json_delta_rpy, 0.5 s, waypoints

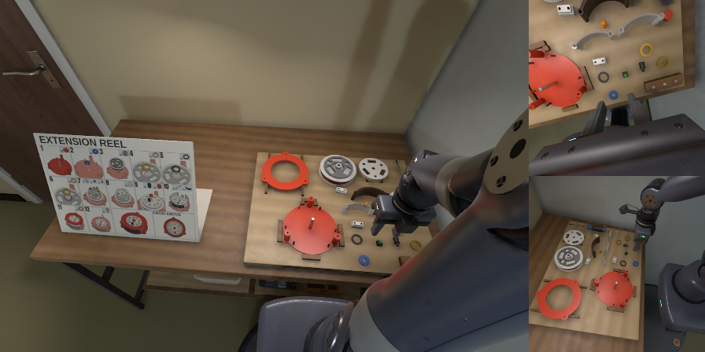R 321 -116 940, 0 0 -100, 1 -100 0, 41. Base. Camera 16 159 1511, 62 5 -78, 7 -100 0

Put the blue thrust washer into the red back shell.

{"arm": {"position": {"x": -31.9, "y": 17.8, "z": -85.6}}, "base": {"forward": -0.1, "left": 0.0, "turn_left": 0.0}}
